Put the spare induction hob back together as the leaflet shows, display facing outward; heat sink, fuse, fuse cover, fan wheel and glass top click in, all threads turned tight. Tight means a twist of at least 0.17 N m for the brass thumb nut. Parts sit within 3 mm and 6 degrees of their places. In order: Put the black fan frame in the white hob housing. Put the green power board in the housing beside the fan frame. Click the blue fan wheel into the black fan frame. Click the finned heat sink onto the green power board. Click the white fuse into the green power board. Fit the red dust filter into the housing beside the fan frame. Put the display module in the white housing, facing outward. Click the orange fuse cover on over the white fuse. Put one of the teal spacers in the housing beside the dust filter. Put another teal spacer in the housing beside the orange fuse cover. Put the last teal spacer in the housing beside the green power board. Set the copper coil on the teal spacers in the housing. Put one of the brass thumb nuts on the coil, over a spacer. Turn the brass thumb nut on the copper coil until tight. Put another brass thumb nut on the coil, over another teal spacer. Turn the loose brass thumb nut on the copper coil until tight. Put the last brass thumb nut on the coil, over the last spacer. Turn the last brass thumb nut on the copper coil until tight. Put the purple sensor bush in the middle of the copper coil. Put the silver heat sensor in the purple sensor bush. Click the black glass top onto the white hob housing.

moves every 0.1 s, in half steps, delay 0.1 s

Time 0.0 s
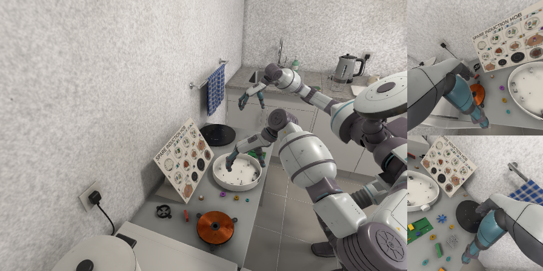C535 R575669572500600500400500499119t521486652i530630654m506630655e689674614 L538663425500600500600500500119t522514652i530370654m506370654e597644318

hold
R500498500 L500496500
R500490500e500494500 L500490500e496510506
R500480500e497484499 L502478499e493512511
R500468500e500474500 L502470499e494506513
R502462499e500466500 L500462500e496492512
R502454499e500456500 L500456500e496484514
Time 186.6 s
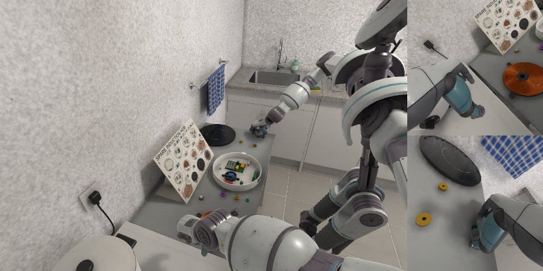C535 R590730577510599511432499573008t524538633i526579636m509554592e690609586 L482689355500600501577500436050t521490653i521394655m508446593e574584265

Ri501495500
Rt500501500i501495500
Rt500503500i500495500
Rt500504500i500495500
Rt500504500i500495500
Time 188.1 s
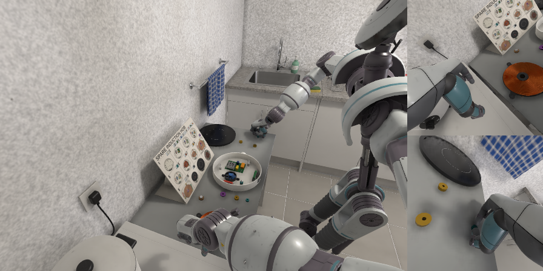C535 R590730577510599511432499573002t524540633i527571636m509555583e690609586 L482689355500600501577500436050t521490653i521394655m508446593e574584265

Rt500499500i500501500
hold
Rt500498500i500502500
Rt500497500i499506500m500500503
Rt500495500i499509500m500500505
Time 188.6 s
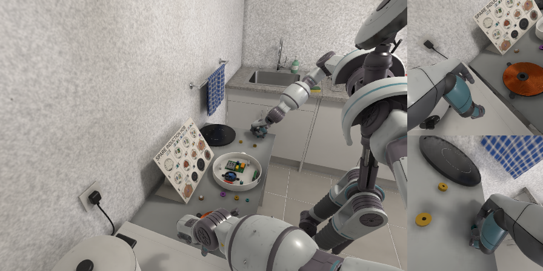C535 R590730577510599511432499573004t524539634i527572636m509555585e690609586 L482689355500600501577500436050t521490653i521394655m508446593e574584265

Rt500497500m500500505
Rt500499500m499500504
Rt500501500
hold
Rm500500501
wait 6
R502502499
hold
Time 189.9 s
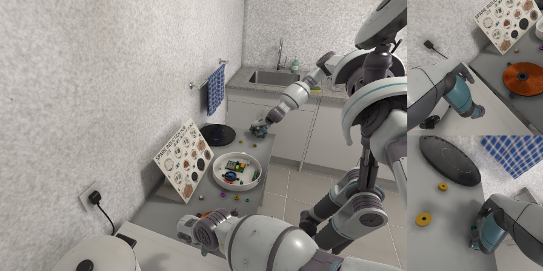C535 R590730577510599511432499573011t524536633i526581636m508554593e690609586 L482689355500600501577500436050t521490653i521394655m508446593e574584265

R501502497
hold
hold
hold
Rt500503500i500496500
Rt500504500i500494500
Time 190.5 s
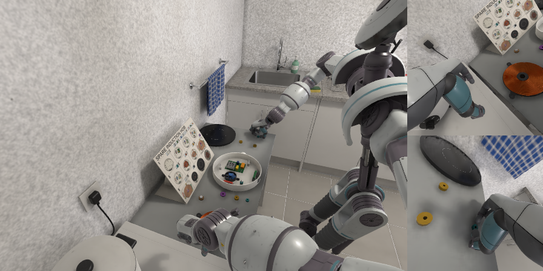C535 R590731577510599511432499573011t524536633i526581636m508554593e690609586 L482689355500600501577500436050t521490653i521394655m508446593e574584265

hold
Rt500502500i501494500
Rt500502500i501494500
Rt500502500i501494500
Rt500499499i500499499
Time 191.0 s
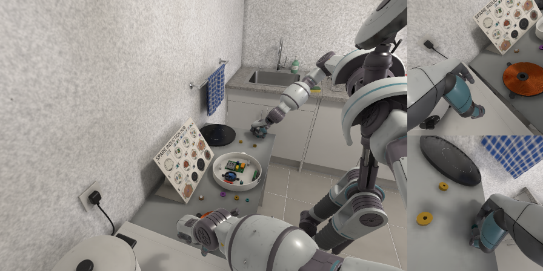C535 R590730577510599511432499573002t524540634i527572636m508554593e690609586 L482689355500600501577500436050t521490653i521394655m508446593e574584265

Rt501501499i501498498m500500499
Rt501503498i501497497m500499496
Ri500497499
Rt500504499i500496499m500500496
Rm500500496
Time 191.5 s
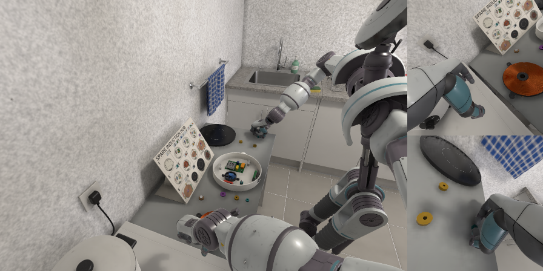C535 R590730577510599511432499573002t524540633i527571635m508553589e690609586 L482689355500600501577500436050t521490653i521394655m508446593e574584265

Rm500500496
Rm500500496
hold
Rm500501497
R500496500
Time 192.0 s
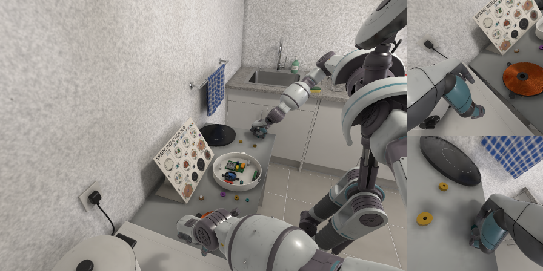C535 R590730577510599511432499573002t524540633i527571636m508554583e690609586 L482689355500600501577500436050t521490653i521394655m508446593e574584265

R500490500
R501484502
R500474500
R500462500
R497458495
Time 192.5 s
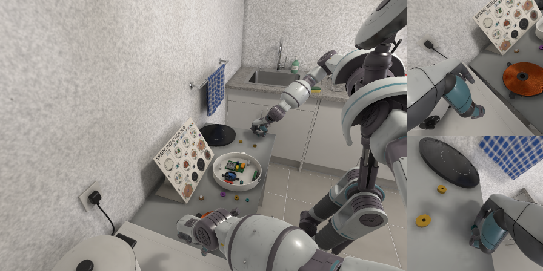C535 R590726577510599511432499573002t524540634i527570636m508555582e692607586 L482689355500600501577501436050t521490653i521394655m508446593e574584265

R493460486
R484468466500502500500
R474480439500504500500
R465488415500506500500
R458490400500506500500
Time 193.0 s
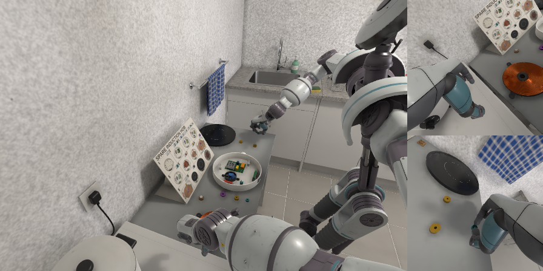C535 R588718570510599511433499574002t524540634i527570636m508555582e691606587 L482689355500600501577501436050t521490653i521394655m508446593e574584265

R455488395502506499500e422562499
R454490393502506499500e414564496
R454488393502506499500
R454488393500506500500
R454488393500506500500
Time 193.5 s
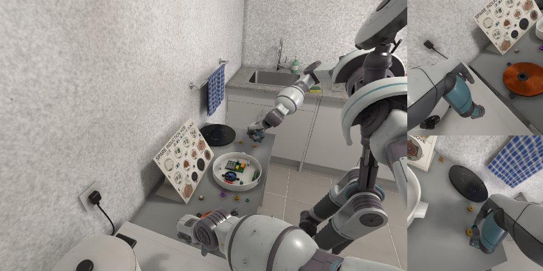C535 R577715544510599511437498578002t524540634i527570636m508555582e673622586 L482689355500600501577500436050t521490653i521394655m508446593e574584265

R454488393502508499500e395572470
R456488392501508497500e389570461
R454488393501506497500e390568454
R458490400500506500500e400564452
R462490414e413554450
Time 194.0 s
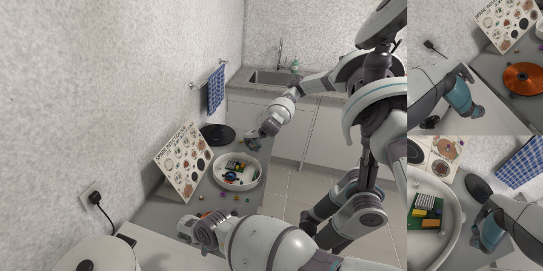C535 R564712513511599510442498582002t524540634i527570636m508555582e647640577 L482689355500600501577500436050t521490653i521394655m508446593e574584265

R471496429502504499500e430544455
R477502447e447532463
R487512467500502500500
R495522485
R498518496
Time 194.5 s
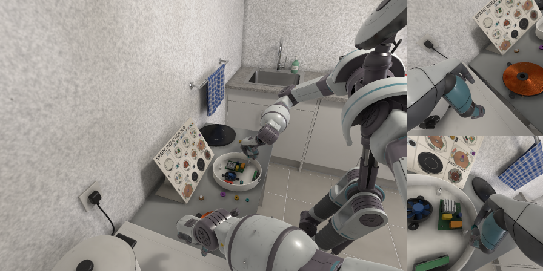C535 R558712499511599510445498583002t524540634i527570636m508555582e631651567 L482690355500600501577500436050t521490653i521394655m508446593e574584265

R501510502
R501502502
hold
hold
hold
hold
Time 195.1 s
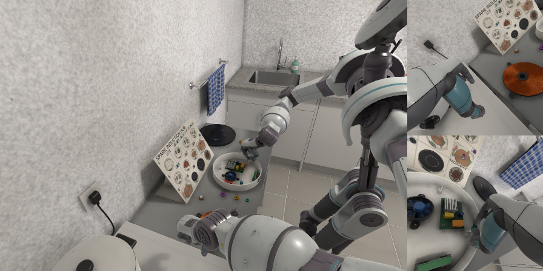C535 R558714499511599510445498583002t524540634i527570636m508555582e631652566 L482689355500600501577500436050t521490653i521394655m508446593e574584265

hold
R500504500495500504500
R503510501491500509500
R505512502489500510500
R504508500491500509500
hold
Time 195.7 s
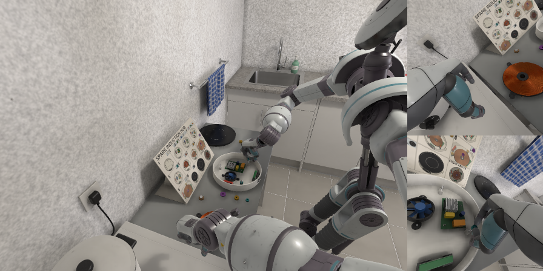C535 R558716499506600505445500583002t524540634i527570636m508555582e635652568 L482689355500600501577501436050t521490653i521394655m508446593e574584265

R500502500
R500502500t502504498m500501499
hold
hold
hold
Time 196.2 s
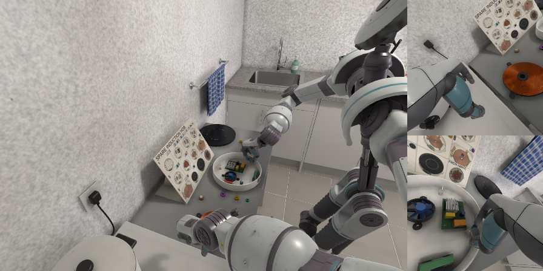C535 R558716499505600503445500584003t525540633i527570636m508556581e637652568 L482689355500600501577500436050t521490653i521394655m508446593e574584265

hold
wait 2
R500502500498500501500
R503504501499500503500
R504504503499500503500
R503504501
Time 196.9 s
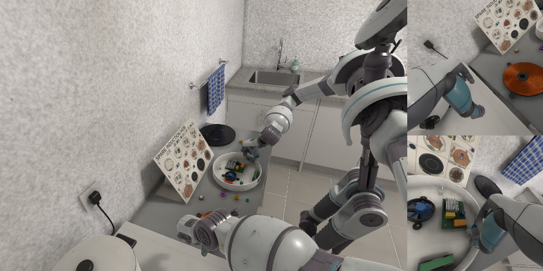C535 R559717499504600503445500583003t525540633i527570636m508556581e638652568 L482689355500600501577500436050t521490653i521394655m508446593e574584265

R500504500
R500504500
R500504500
hold
R500504500
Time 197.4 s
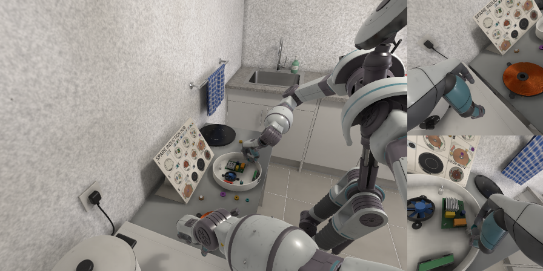C535 R559718499503600502445500584003t525540633i527570636m508556581e638652568 L482689355500600501577500436050t521490653i521394655m508446593e574584265

Rt499504498
R500506500
R500508500
R500512500
R500510500
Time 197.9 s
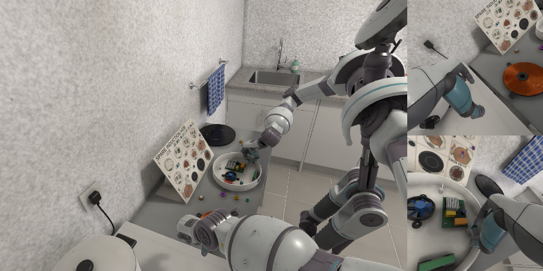C535 R559719499503600502445500584003t524540633i527570636m508556581e639652568 L482689355500600501577500436050t521490653i521394655m508446593e574584265

R500510500e498498501
R500512500e499496503
R500512500e501500502
R500510500
R500506500
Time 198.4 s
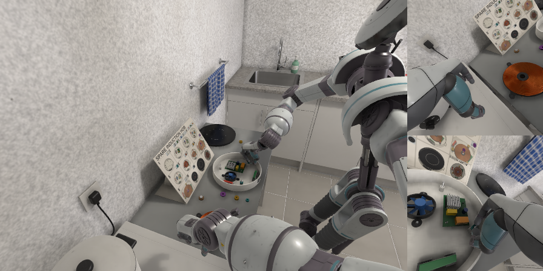C535 R559722499503600502445500583003t524540633i527570636m508556581e638653568 L482689355500600501577500436050t521490653i521394655m508446593e574584265

R500506500
R500506500
R500508500
R500500500
hold
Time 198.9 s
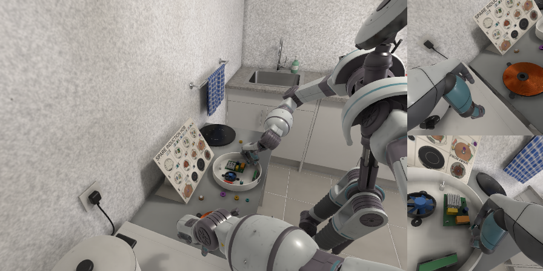C535 R559723499503600502445500584003t524540633i527570636m508556581e639653568 L482689355500600501577501436050t521490653i521394655m508446593e574584265

hold
hold
hold
hold
R500498500t500503499i500498499
Rt500501500i500499500
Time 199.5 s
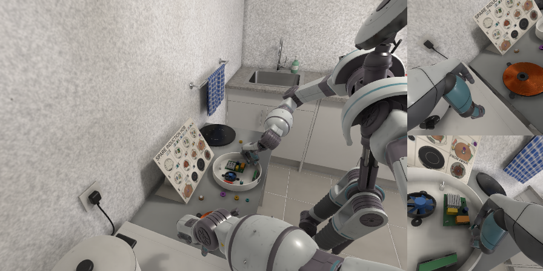C535 R559723499503600502445500584003t524540633i527570636m508556581e639653568 L482689355500600501577501436050t521490653i521394655m508446593e574584265

R500498500t500499500i500501500
hold
Rt500498500i500502500
Rt500496500i499507500m500499505
R500498500t501493500i499510499m500499508
